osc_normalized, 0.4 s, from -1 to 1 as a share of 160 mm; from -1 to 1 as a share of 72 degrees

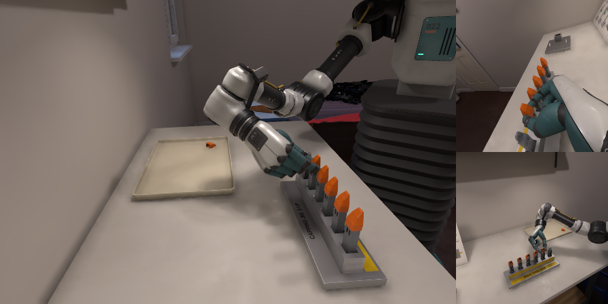R 559 -162 103, -50 67 -55, 80 60 -1, 5, tips 16 33 124, 17 62 125, 7 44 65, -10 41 57, -21 40 52. Base. Camera 1033 -25 366, -73 -53 -44, -57 82 -4

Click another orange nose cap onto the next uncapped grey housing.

[-0.009, -0.007, -0.037, 0.012, 0.002, 0.000, 1.00, 0.000, 0.000, 0.000, 0.000, 0.000, 0.000, 0.000, 0.007, -0.009, -0.006, 0.004, -0.002, -0.004, 0.008, -0.008, 0.000, 0.000, 0.000]
